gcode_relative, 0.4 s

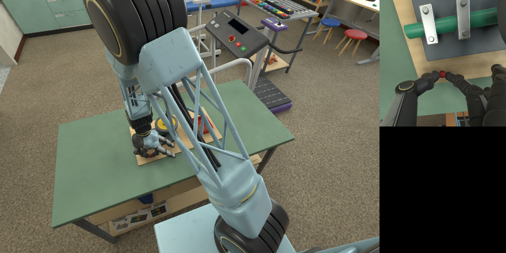R 538 194 833, 1 1 -100, -19 -98 -1, 11, tips 0 -19 176, 30 114 166, 0 15 178, -30 114 166. Base. Head -20 50. Camera 13 177 1629, 60 -22 -77, -34 -94 0

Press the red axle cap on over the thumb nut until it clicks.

G91 G1 X4.1 Y-5.4 Z64.1 A0.0 B0.1 C0.0 S0.0
M100 (index) 0.0 -9.0 5.6
M100 (ring) 0.0 -1.3 0.5
